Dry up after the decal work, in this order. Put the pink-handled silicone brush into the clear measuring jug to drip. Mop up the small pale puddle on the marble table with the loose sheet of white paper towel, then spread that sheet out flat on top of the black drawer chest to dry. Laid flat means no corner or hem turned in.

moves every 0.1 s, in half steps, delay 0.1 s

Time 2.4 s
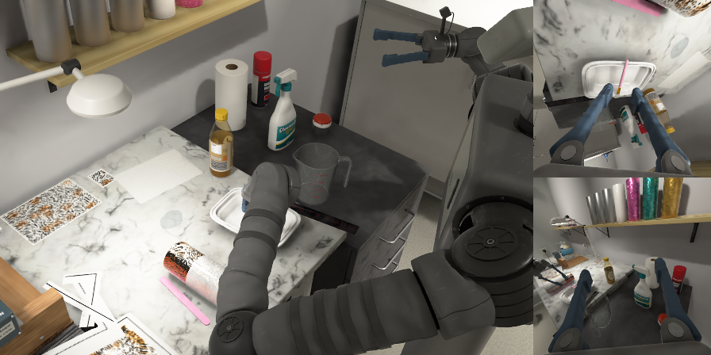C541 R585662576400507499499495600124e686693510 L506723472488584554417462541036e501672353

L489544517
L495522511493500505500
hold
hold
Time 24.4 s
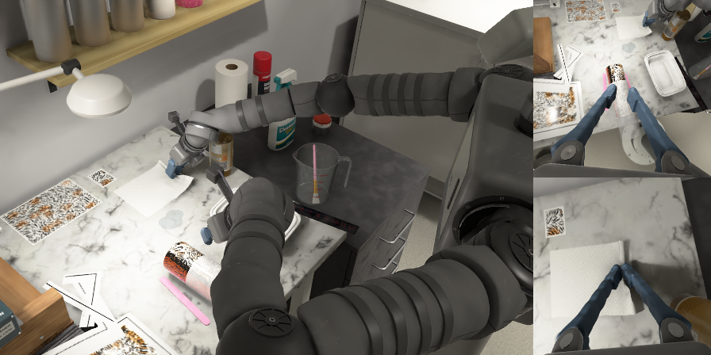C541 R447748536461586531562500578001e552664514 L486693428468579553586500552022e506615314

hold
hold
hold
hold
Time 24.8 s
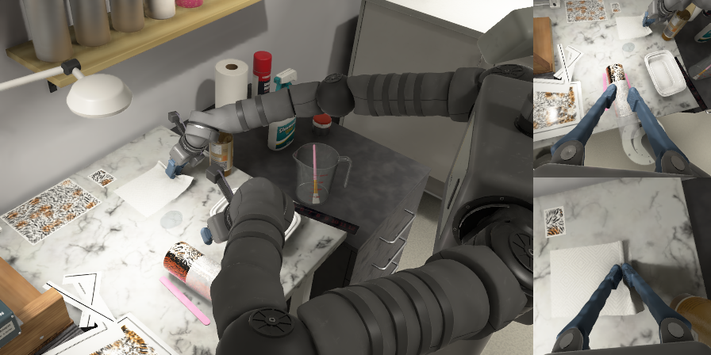C541 R447748536461586531562500578001e552664514 L486693428468579553586500552022e506615314

hold
hold
hold
hold
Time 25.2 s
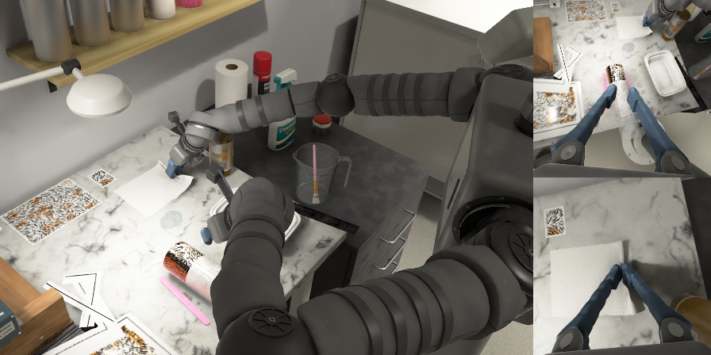C541 R447748536461586531562500578001e552664514 L486693428468579553586500552022e506615314

hold
hold
hold
hold
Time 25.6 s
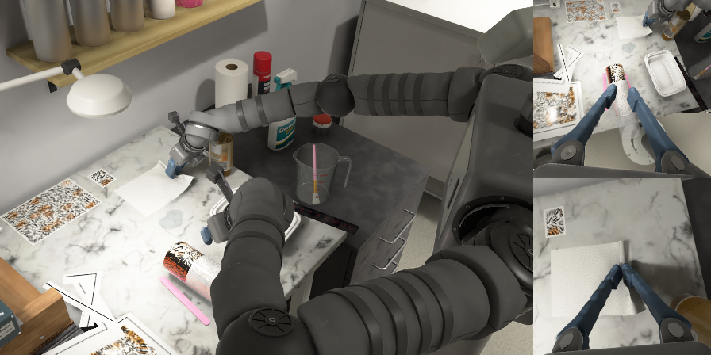C541 R447748536461586531562500578001e552664514 L486693428468579553586500552022e506615314

hold
hold
hold
hold
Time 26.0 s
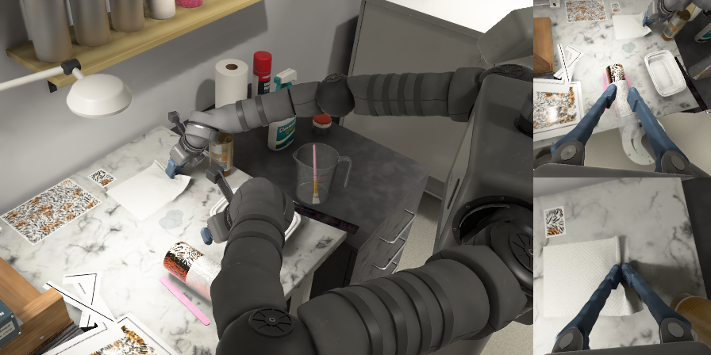C541 R447748536461586531562500578001e552664514 L486693428468579553586500552022e506615314

hold
hold
hold
hold
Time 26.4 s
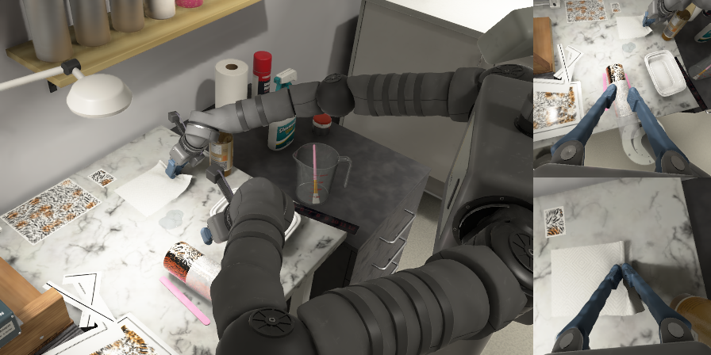C541 R447748536461586531562500578001e552664514 L486693428468579553586500552022e506615314

hold
hold
hold
hold
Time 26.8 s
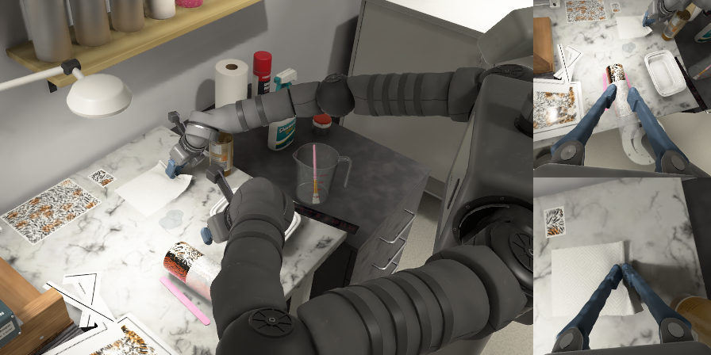C541 R447748536460586531562500578001e552664514 L486693428468579553586500552022e506615314

hold
hold
hold
hold
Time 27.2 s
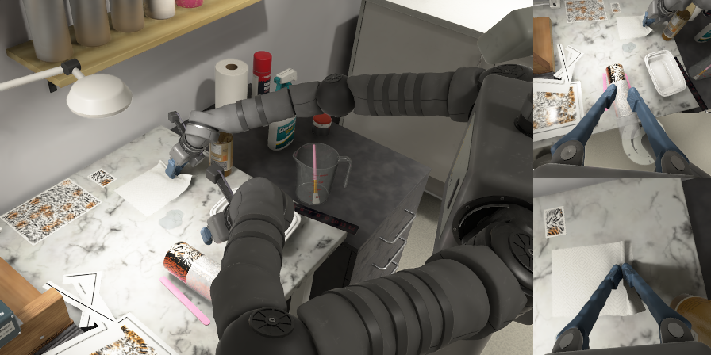C541 R447748536461586531562500578001e552664514 L486693428468579553586500552022e506615314

hold
hold
hold
hold
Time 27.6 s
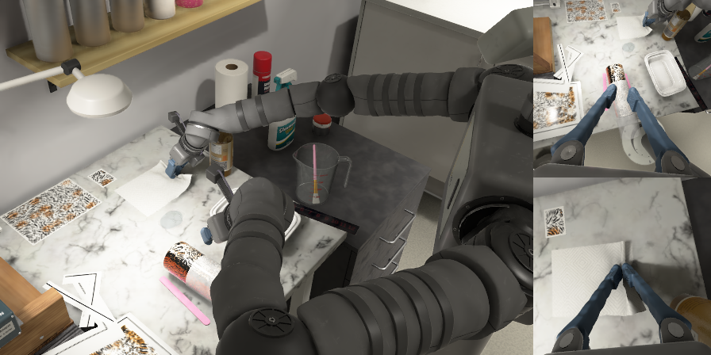C541 R447748536461586531562500578001e552664514 L486693428468579553586500552022e506615314

hold
hold
hold
hold
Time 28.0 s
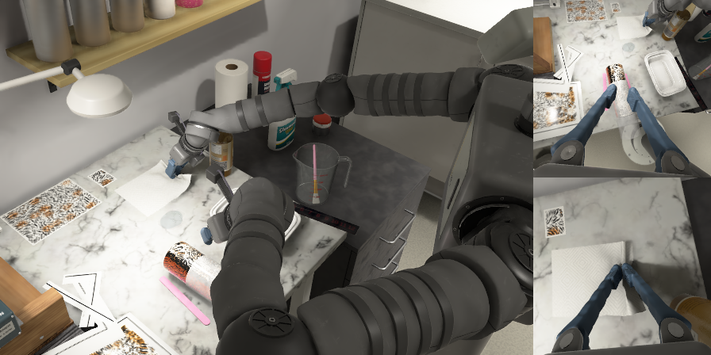C541 R447748536461586531562500578001e552664514 L486693428468579553586500552022e506615314

hold
hold
hold
hold
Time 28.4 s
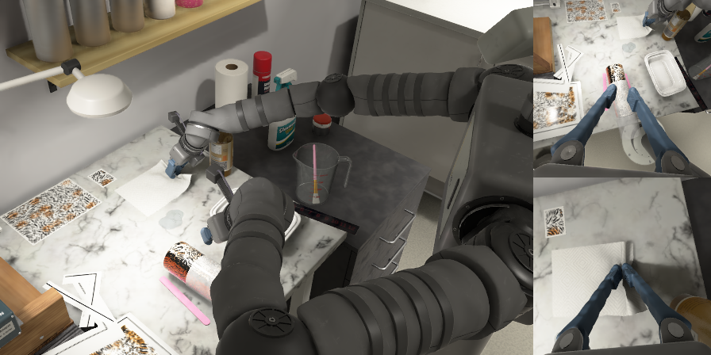C541 R447748536461586531562500578001e552664514 L486693428468579553586500552022e506615314

hold
hold
hold
hold
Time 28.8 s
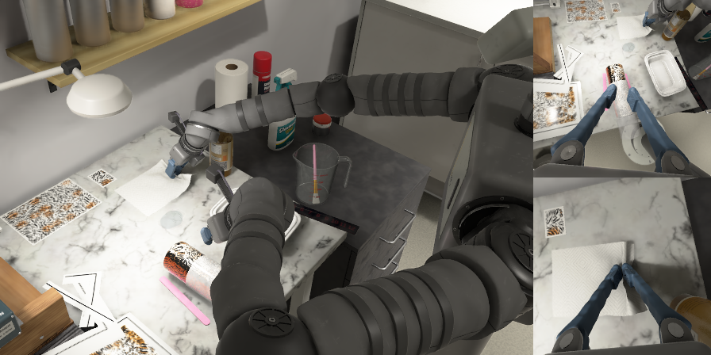C541 R447748536461586531562500578001e552664514 L486693428468579553586500552022e506615314

hold
hold
hold
hold
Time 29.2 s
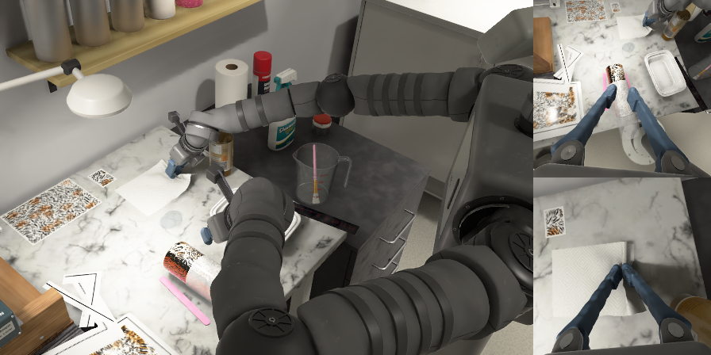C541 R447748536461586531562500578001e552664514 L486693428468579553586500552022e506615314

hold
hold
hold
hold
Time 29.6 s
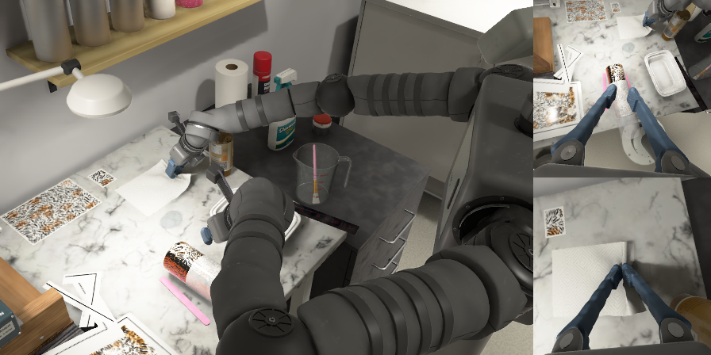C541 R447748536461586531562500578001e552664514 L486693428468579553586500552022e506615314

hold
hold
hold
hold
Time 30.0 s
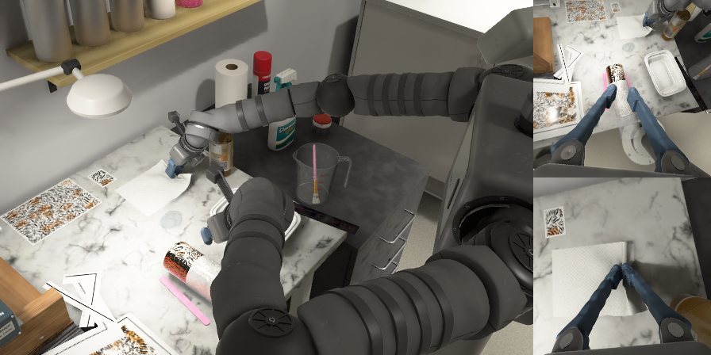C541 R447748536461586531562500578001e552664514 L486693428468579553586500552022e506615314

hold
hold
hold
hold
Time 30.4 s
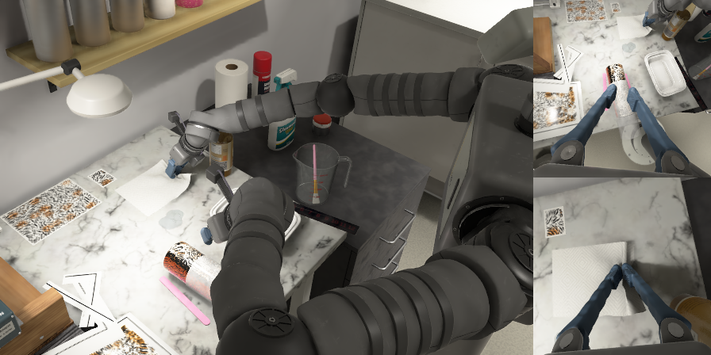C541 R447748536461586531562500578001e552664514 L486693428468579553586500552022e506615314

hold
hold
hold
R501498498
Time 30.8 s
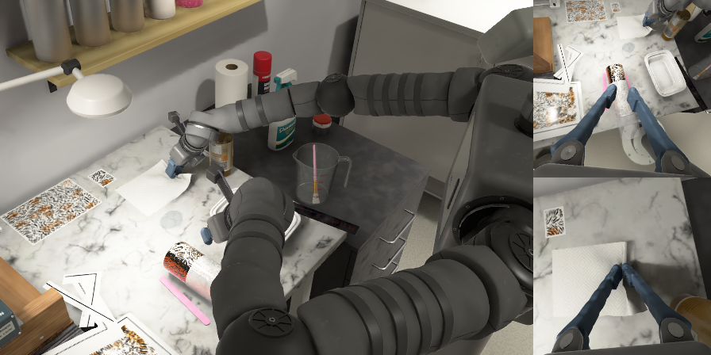C541 R447748536461586531562500578001e552664514 L486693428468579553586500552022e506615314

R500488496
R495470493
R491454491
R486442484
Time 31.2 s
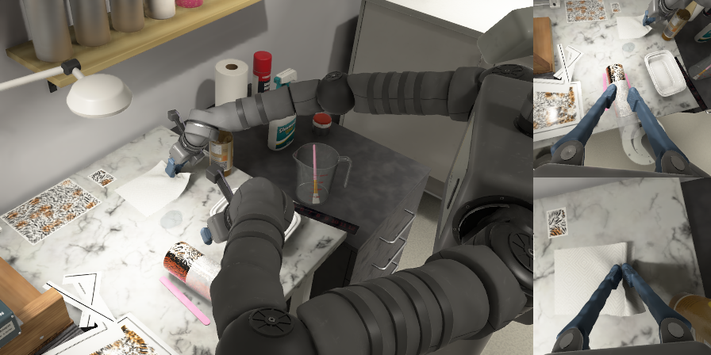C541 R447746536461586531562500578001e552663515 L486693428468579553586500552022e506615314

R484440479
R476436471
R473440465
R470440461
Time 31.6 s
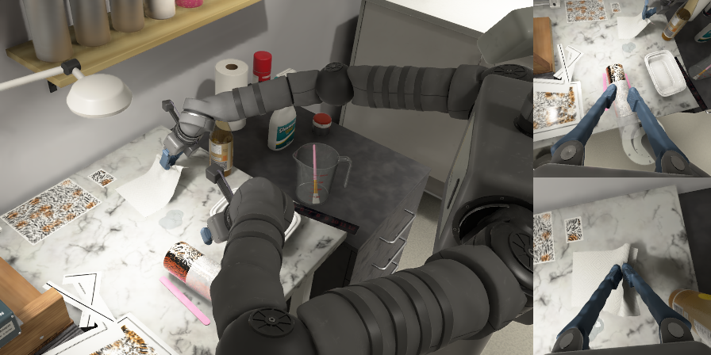C541 R444736532461586531562500578001e550657516 L486693428468579553586500552022e506615314

R468444460
R467444457
R467446457
R470446457
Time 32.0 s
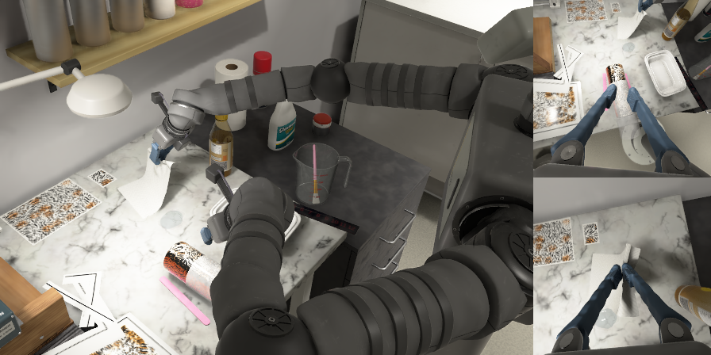C541 R439727525461587531562500578001e546652511 L486693428468579553586500552022e506615314

R470446457
R474446456
R476444457
R483442456
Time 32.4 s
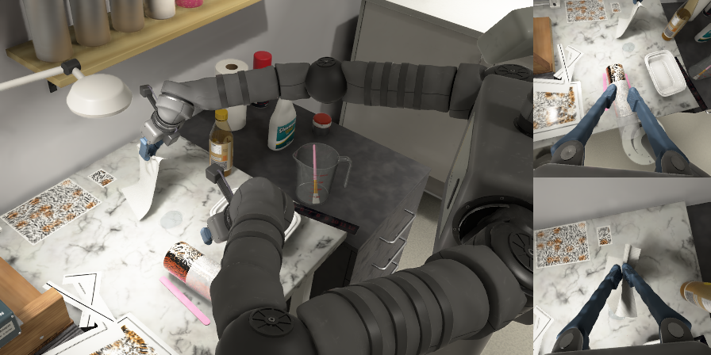C541 R434717517461587531562500578001e542647502 L485693428468579553586500552022e506615314

R488438461
R500436464
R509436467501498498500
R523448458501488498500
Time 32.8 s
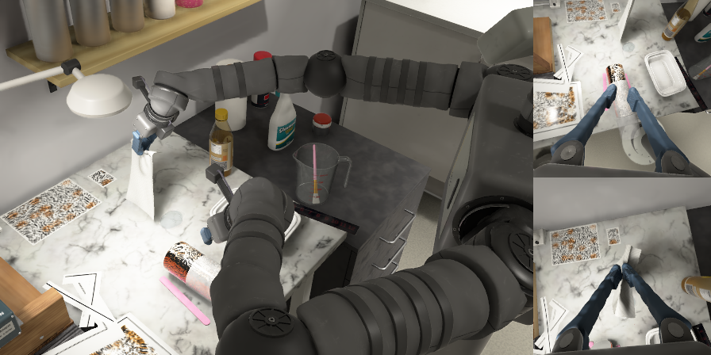C541 R432708512461586531562500578001e541642500 L485693428468579553586500552022e506615314

R533464445500478500500
R540484435498470499500
R540496435498468499500
R534502443498472499500
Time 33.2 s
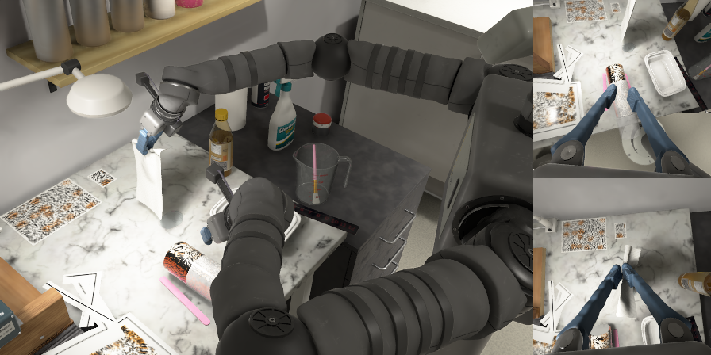C541 R438702503457586527553500585001e544637510 L486693428468579553586500552022e506615314

R525504457498478499500
R517502475
hold
R503500495
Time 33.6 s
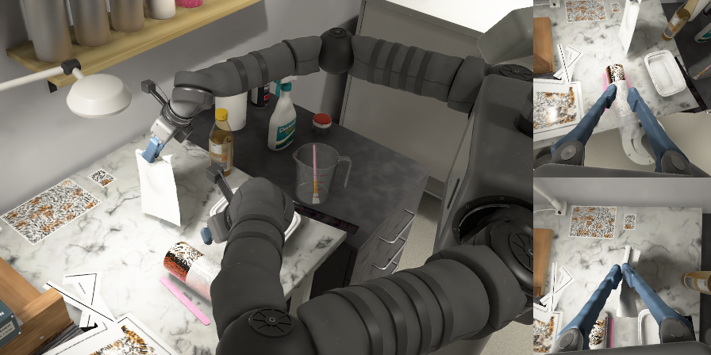C541 R442702496455586521543500590001e547636516 L486693428468579553586500552022e506615314

hold
hold
hold
hold
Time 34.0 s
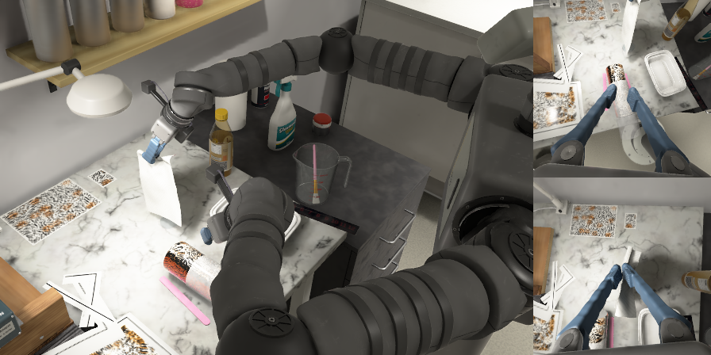C541 R442702496455587521542500591001e547636516 L486693428468579553586500552022e506615314

hold
hold
hold
hold
